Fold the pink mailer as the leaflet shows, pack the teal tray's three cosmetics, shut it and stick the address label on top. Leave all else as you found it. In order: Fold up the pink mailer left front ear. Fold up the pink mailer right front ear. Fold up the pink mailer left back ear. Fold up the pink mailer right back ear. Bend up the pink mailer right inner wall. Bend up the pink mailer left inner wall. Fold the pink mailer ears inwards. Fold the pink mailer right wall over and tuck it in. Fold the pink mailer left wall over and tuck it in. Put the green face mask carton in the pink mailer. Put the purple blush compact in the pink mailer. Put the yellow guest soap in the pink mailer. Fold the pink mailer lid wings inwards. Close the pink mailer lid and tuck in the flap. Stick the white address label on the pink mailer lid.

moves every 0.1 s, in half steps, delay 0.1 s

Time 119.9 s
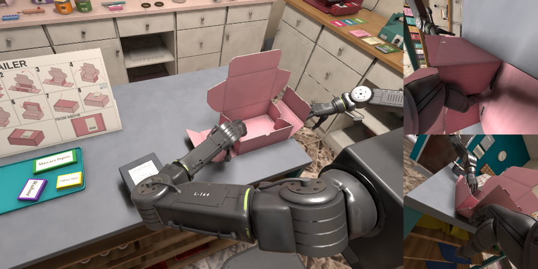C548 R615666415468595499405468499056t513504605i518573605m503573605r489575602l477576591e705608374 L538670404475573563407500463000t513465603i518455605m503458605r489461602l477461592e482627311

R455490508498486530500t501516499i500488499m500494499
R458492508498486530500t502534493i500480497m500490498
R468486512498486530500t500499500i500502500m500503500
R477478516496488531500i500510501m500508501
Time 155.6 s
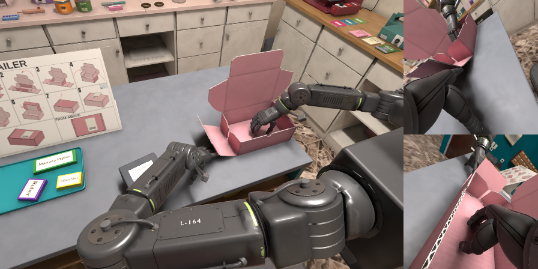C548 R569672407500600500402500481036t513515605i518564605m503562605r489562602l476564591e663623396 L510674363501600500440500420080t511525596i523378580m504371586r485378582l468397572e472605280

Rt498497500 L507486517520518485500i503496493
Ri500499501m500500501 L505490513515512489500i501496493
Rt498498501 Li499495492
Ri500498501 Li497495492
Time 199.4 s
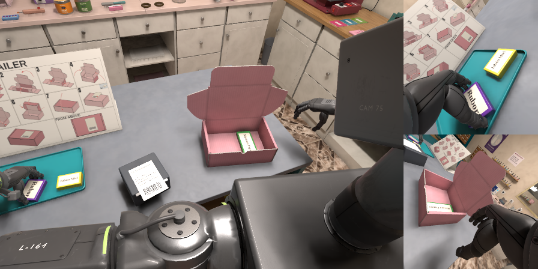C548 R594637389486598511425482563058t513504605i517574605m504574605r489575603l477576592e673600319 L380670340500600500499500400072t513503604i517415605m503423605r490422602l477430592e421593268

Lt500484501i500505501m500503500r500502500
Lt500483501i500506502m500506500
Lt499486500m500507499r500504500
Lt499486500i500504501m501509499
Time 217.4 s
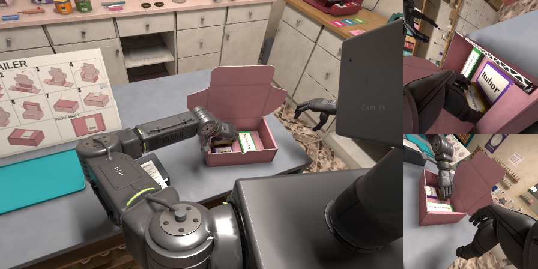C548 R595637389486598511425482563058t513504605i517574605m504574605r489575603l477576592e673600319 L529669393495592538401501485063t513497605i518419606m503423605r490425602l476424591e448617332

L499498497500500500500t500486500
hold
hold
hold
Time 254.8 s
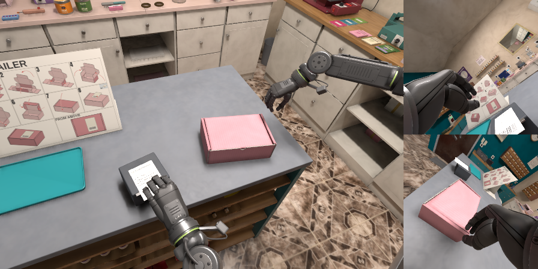C548 R574641409500600500400500492010t513528604i518551605m503551605r490552602l477553591e653587367 L482629322455556569530583453010t513472605i518449606m503449605r490449603l477447591e506635206

L496544499t500506500i500494500m500494500r500494500l500494500
L494562501t500510500i500490500m500490500r500491500l500490500
L496566502r500492500
L496570502e546526510
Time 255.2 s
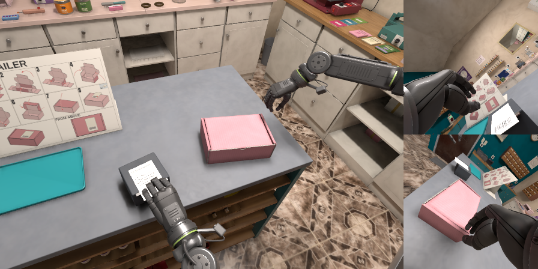C548 R574641409500600500400500492010t513528604i518551605m503551605r490552602l477553591e653587367 L481635323455556570530583453020t513477605i518444606m503444605r490444603l477442592e510637206

L496570502e547526513
L495570504e547526516
L495566504e548524521
L492558509e539520525
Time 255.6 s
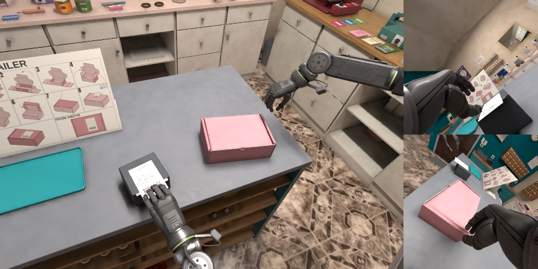C548 R574641409500600500400500492010t513528604i518551605m503551605r490552602l477553591e653587367 L481646324455556570530583453030t513482605i518439606m503439605r490439603l477437591e518642207

L490546515e527516528
L485532521e511512534
L482518526e498508535
L479508527e491506535
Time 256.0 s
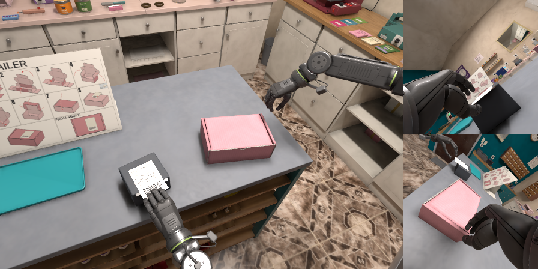C548 R574641409500600500400500492010t513528604i518551605m503551605r490552602l477553591e653587367 L479654326455556570530583453030t513482605i518439606m503439605r490439603l477437591e523645212

L480502525e489504534
L486500517e490502525
Le494500515
hold
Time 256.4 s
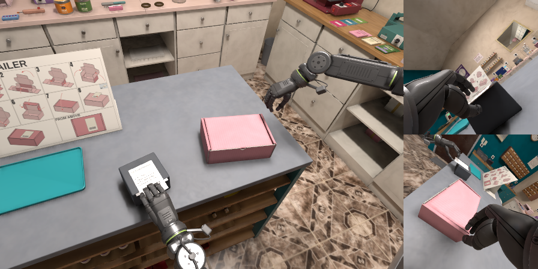C548 R574641409500600500400500492010t513528604i518551605m503551605r490552602l477553591e653587367 L476656331455556569530583453030t513482605i518439606m503439605r490439603l477437591e522645217

L500498500
hold
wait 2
Lt500494500i499504500m500503500r500504500l500503500
Lt500492500i499507500m500506500r500506500l500506500
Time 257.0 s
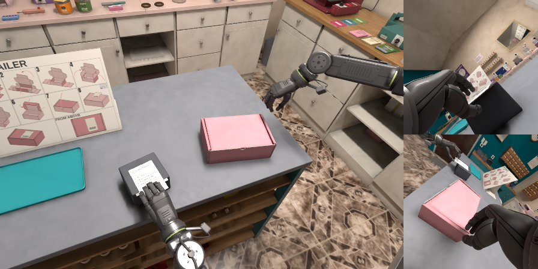C548 R574641409500600500400500492010t513528604i518551605m503551605r490552602l477553591e653587367 L475656331455556569530583453030t513482605i518439606m503439605r490439603l477437591e522645217

L499500497r500506500
Lt500494500i500507500m500506500r500506500l500505500
Lt500494500i500507500m500506500r500506500l500505500
Lt500494500i500507500m500506500r500506499l500505500
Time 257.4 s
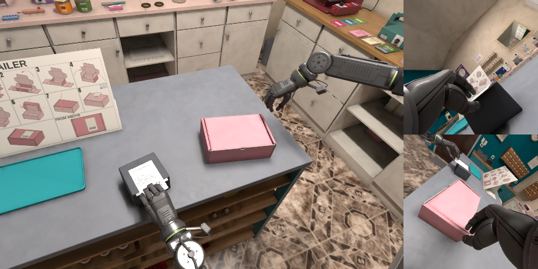C548 R574641409500600500400500492010t513528604i518551605m503551605r490552602l477553591e653587367 L475656331455556569530583453013t513473605i517448606m503447606r490447603l477444592e522645218

Lt500494499i500507499m500506499r500506499l500505500
Lt500494499i500507499m500506499r500506500l500505500
Lt500494500i500504500m500505500l500505500
Lt500500499i500501499m500505500r500504500l500505500
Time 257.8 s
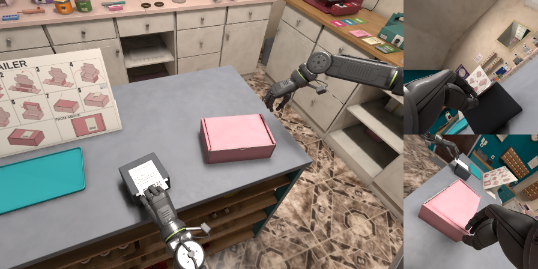C548 R574641409500600500400500492010t513528604i518551605m503551605r490552602l477553591e653587367 L475656331455556569530583453001t513468605i517454606m503454605r490455602l477451592e522645218

Lt500495498i500504498m500500499r500505500l500507500
Lt501489495i500507497m500501498
Lt502482493i500507497m500502498r500502499
Lr500503498
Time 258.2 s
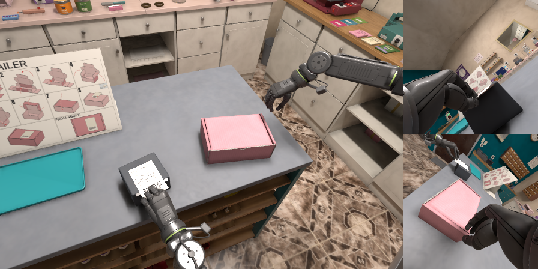C548 R574641409500600500400500492010t513528604i518551605m503551605r490552602l477553591e653587367 L475656331455556569530583453000t513469605i518457606m503455604r489458603l476458592e522645218

Li499506497
Li499506497
L499500497i499506497r501503499
L502490494
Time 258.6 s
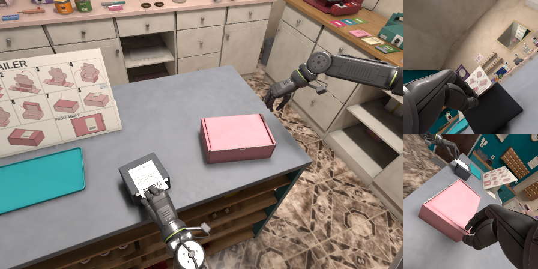C548 R574641409500600500400500492010t513528604i518551605m503551605r490552602l477553591e653587367 L475655331455556570530583453000t513468605i517457606m503455604r489458602l477459592e522645218

L505480489
L510470485
L513466482
L513462477t501487495i500507497m501502499r501504498
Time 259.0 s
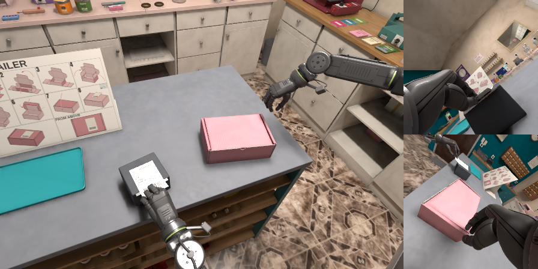C548 R574641410500600500400500492010t513528604i518551605m503551605r490552602l477553591e653587367 L476652330455556569530583453000t513465604i517457606m503456604r489459602l477459592e521645216

L511462481
L509462484i499506497m500503498r500501500
L509462484
L511458484
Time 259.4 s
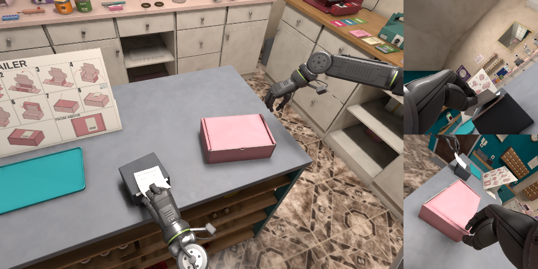C548 R574641409500600500400500492010t513528604i518551605m503551605r490552602l477553591e653587367 L478646328455556569531583453000t512465604i517458605m503455604r490461601l477459592e517642212

L514456480
L513452477e469480478
L513450477e468478480
L517450483e469480486
